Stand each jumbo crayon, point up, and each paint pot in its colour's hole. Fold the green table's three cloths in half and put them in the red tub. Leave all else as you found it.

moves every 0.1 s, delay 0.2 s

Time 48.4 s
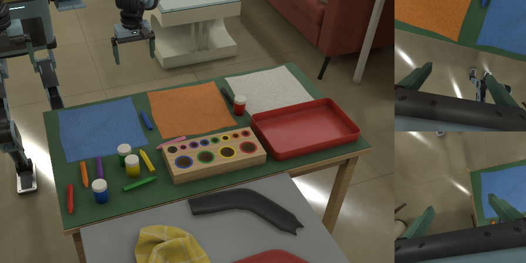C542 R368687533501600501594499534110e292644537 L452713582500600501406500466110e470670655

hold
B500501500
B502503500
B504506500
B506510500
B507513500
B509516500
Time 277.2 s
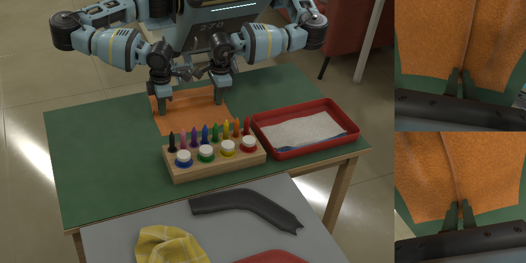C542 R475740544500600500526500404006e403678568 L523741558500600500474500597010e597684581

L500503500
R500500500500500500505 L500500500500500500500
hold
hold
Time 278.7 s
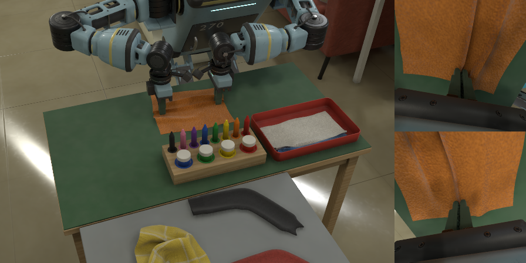C542 R475740544500600499526500404002e402678568 L523741558500600500474500596002e596684581

R500474500 L500474501
R500472500 L500471501
R500472500 L500471500
R500471500 L500471500
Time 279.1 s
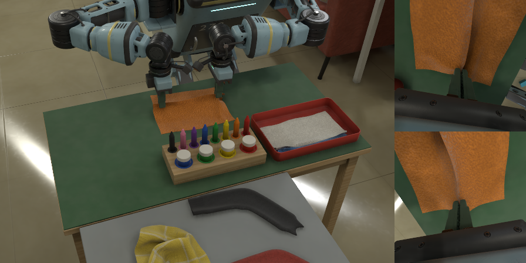C542 R475731544500600499527499404002e402676568 L523732558500600500474500596002e597679580

R499472499 L500472500e497483500
R500472499 L500472500e499482501
R500473500 L500472500e498483501
R500476500 L500475500e497486501
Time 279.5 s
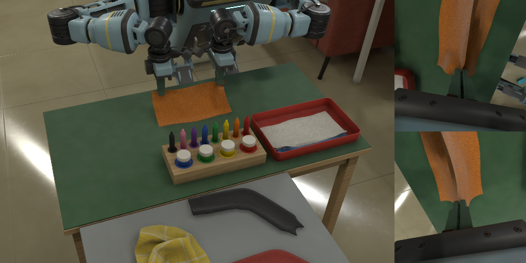C542 R475718544500600499527499404002e403673568 L523719558500600500474500596002e596673580

R500479500 L500479500e498490501
R500484500 L500484500e498490501
R500489500 L500489500
hold
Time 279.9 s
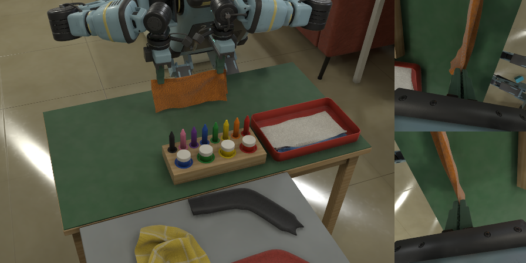C542 R475707544500600499527500404002e404670567 L523708558500600500474500596002e595667581

R500499499
L500500500
R500500500
hold
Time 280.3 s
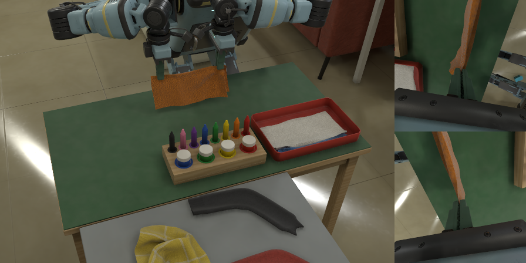C542 R475705544500600500527500404002e404669566 L523705558500600500474500596002e595664581

hold
hold
hold
hold
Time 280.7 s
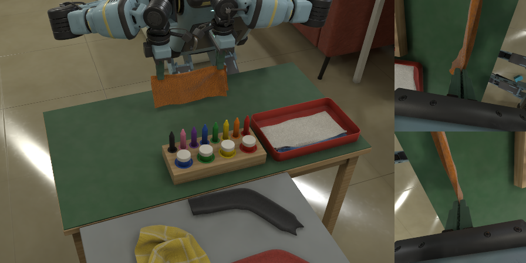C542 R475705544500600500527500404002e404669566 L523705558500600500474500596002e595664581

hold
hold
hold
hold
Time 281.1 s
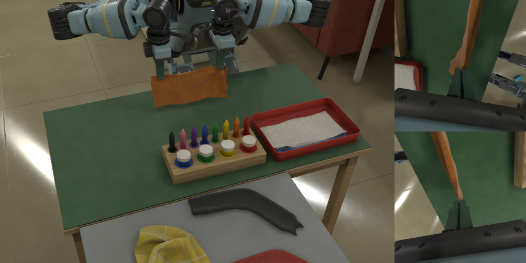C542 R475705544500600500527500404002e404669566 L523705558500600500474500596002e595664581

hold
hold
hold
hold
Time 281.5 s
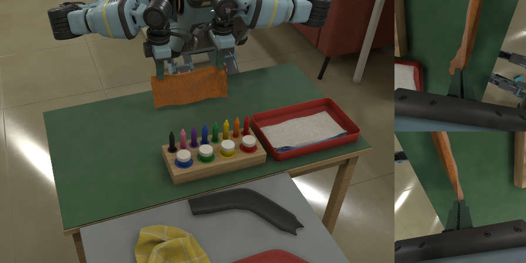C542 R475705544500600500527500404002e404669566 L523705558500600500474500596002e595664581

hold
hold
R508500501 L508500501
R516501502 L517500503
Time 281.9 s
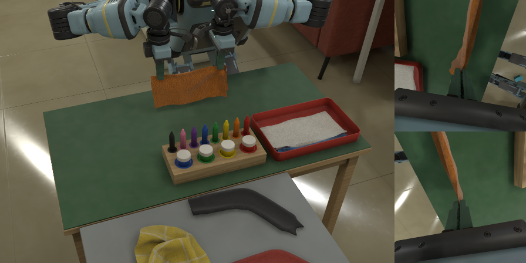C542 R475705544500600500527500404002e404669566 L523705558500600500474500596002e595664581

R525501503e518491483 L525500504
R531501504500499500500 L530501505501499500500
R536500505 L535501506e534493509
R540501505500499500500 L539501507500499499500e538488513
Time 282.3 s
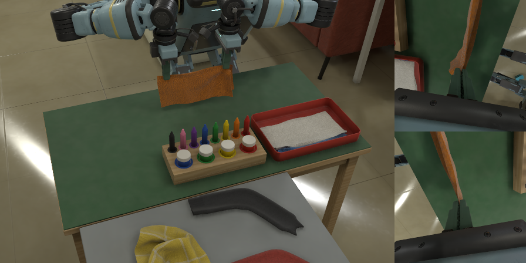C542 R481705545500600500527500404002e409668562 L529705559499600499474500596002e601665582

R541500505500498500500 L541500507500499500500e538496514
R541501505 L541501507501498500500e537502515
R541502505 L540502507e535504516
R541501506500499499500 L540501507500499499500e534502518
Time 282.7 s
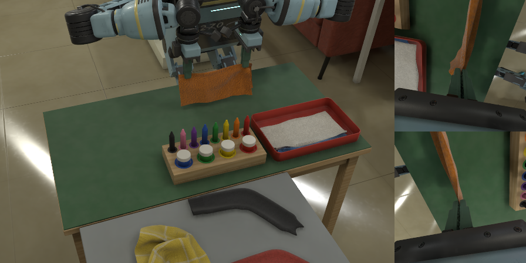C542 R498705547499600500529500404002e423664551 L546705562500600500472500596002e617663587

R541501506500498499500 L541501507
R540500505 L541500506500499500500
R541500505500499500500 L541501506500498500500
R541501505500499500500 L540501507
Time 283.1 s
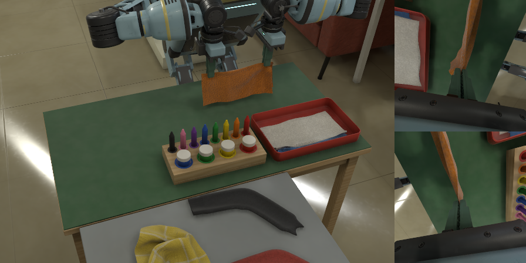C542 R516706549500600500530500405002e441661542 L563706565500600500470500595002e633665595

R541501505e542493495 L541501507500499499500
R540501505500499499500 L540501506e526502527
R537501502500498499500 L537502503500499499500
R533503497 L533502498
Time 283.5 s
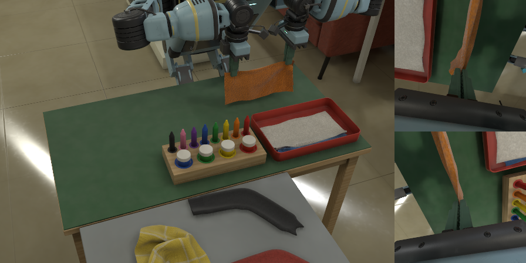C542 R534706551499600500531500405002e459659538 L581706568500600500468500595002e646667606

R527506490 L528505491501499500500
R521506483 L521506484
R514506480 L514507481
R509506479 L510506480
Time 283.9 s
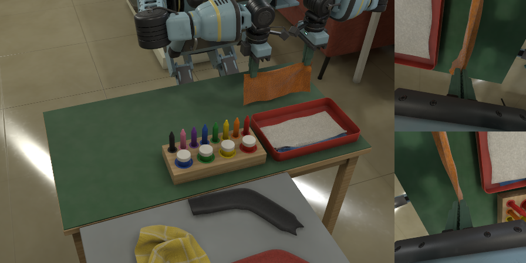C542 R549707550500600501533501406002e473659538 L596707567500600501467499594002e654669614

R508506479 L508506479
R508506480 L507506479
R507507480 L507507480
R507507480 L508507480e496500495
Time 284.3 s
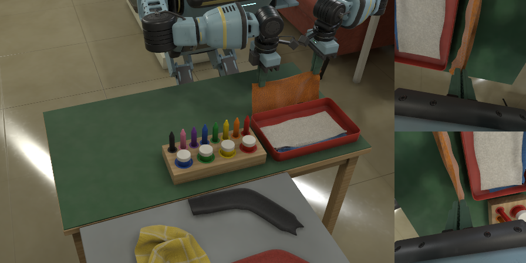C542 R554710541500600501533501406002e478662538 L601710559500600501467499594002e653671612

R507507480 L508507480
R507507480 L507507480499499500500
R508507480 L507508480
R508508480 L507508480
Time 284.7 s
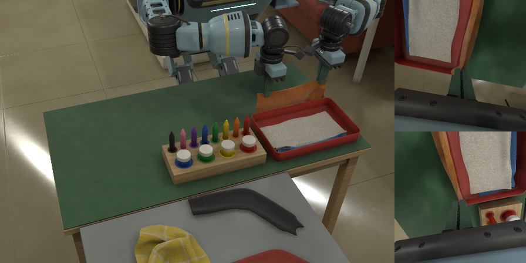C542 R557713532500600501533501406002e481664538 L604713550500600501467499594002e650672609

R507508480 L507508480
R507508480 L507508480
R507508480 L507508480
R507508480 L508508480
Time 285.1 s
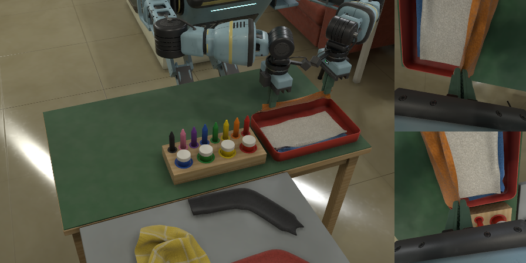C542 R561716523500600501533501406002e485666539 L607717541500600501467499594002e647674605

R507509481 L507509481
R508510482 L507511482
R507512482 L507512482
R507514483 L507513483
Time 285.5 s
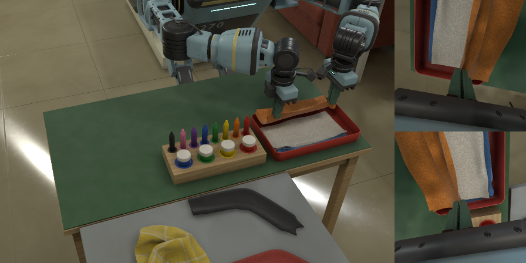C542 R564720515500600501533501406002e491669540 L610720532500600501466499594002e642675601

R506515484 L505515485e490503492
R505515485 L505517485e489503491
R506517484 L506518484
R507519483 L506519484
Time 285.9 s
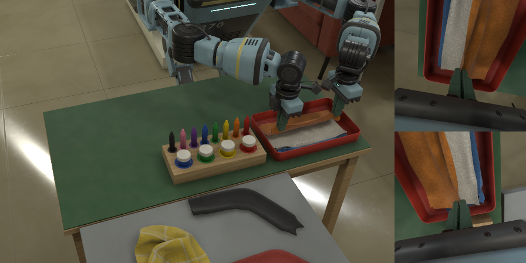C542 R567726507500600501533501406002e498672542 L613726525500600501467499594002e638677597

R505513488 L505513488
R502507494 L503507493
R500502497
hold
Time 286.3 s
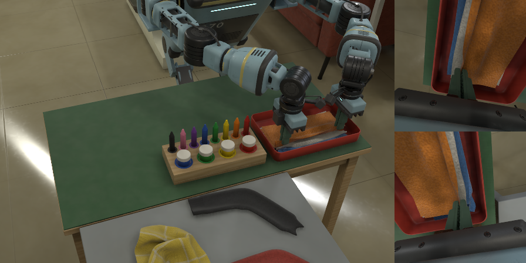C542 R569733501500600501533501406002e506677545 L616734519500600501467499594002e632680593

L500500500
hold
R500500500500499501524 L500500500500500500524
hold
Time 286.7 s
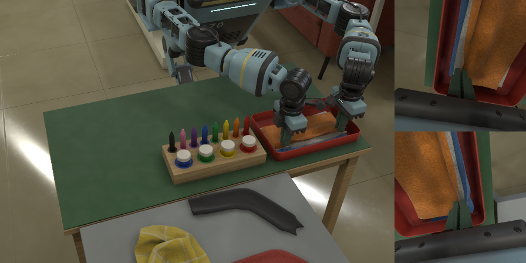C542 R569734500501600500533500406002e507677545 L616734518500600500467500594002e631680593

R501500500500500500500
hold
hold
hold
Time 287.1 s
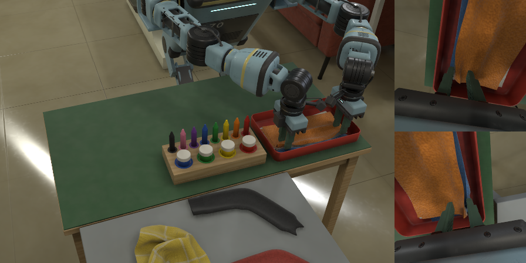C542 R569734500500600500533500406026e508677546 L616734518500600500467500594026e631680593

R500491500 L500491500
R499480500500500500505 L500481500500500500505
R498471502 L499471502
R498468505500501499516 L498468505500500500514
R496470512 L496469512
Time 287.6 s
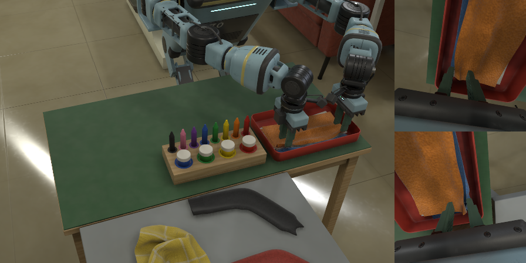C542 R569729500500600500533500406026e507675546 L616730518500600500467500594029e631678593

R492474520500500500513 L493473520500500500513e516486512
R489479527 L490478526
R489483529500500500514 L489483529501500500513
R488486530 L489486531
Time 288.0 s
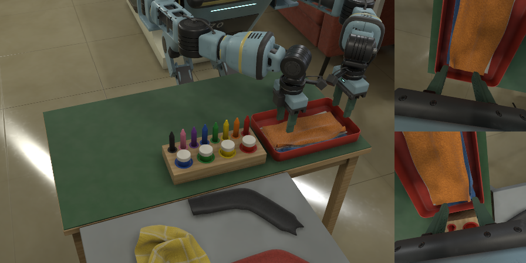C542 R567717505501600500533500406055e500668543 L614717523500600500466500594056e636672596

R489485530501500500513 L489485530500500501514
R489485531 L489484530
R489485531501500500514e482488498 L488484531501501500514e512491513
R488484531 L488484531e511491513
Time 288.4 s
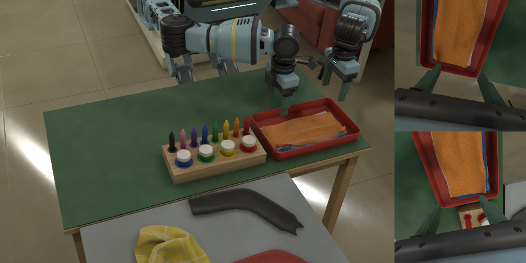C542 R562709518501600500533499406082e488664540 L609710536500600500466500594082e644670603

R488485529501500500510 L489485529501500500509e510489513
R490487526 L490487526e508489511
R492489522500500500504 L491489523500500500505e507491510
R494492517 L494491517e505491509
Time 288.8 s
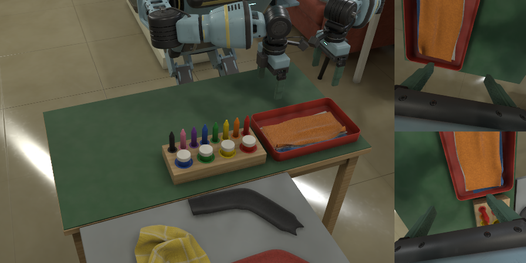C542 R557703532501600500533500406106e481659539 L604703549500600500467500594105e649666609

R496494512 L496493511e502491505
R498497506 L498498506e501497502
R499499501 Le500500500
hold
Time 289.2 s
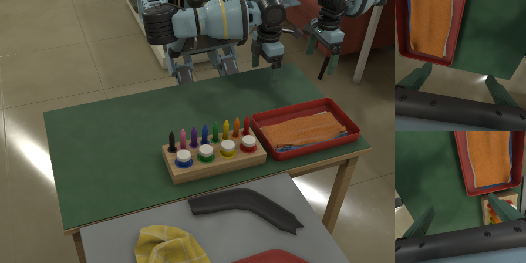C542 R554699540501600500533499406110e478656539 L601699557501600500467500594110e651662612

hold
hold
hold
hold
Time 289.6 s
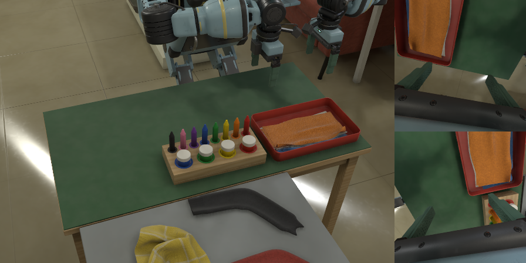C542 R554699540501600500533500406110e478656539 L601699558500600500467500594110e651662613

hold
hold
hold
hold
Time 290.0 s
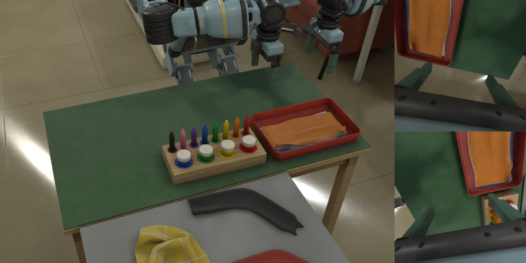C542 R554699540501600500533500406110e478656539 L601699558500600500467500594110e651662612

hold
hold
hold
hold
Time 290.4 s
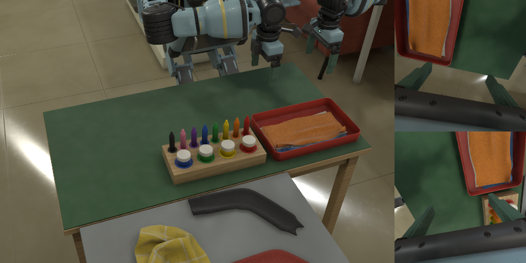C542 R554699540501600500533500406110e478656539 L601699558500600500467500594110e651662612

done
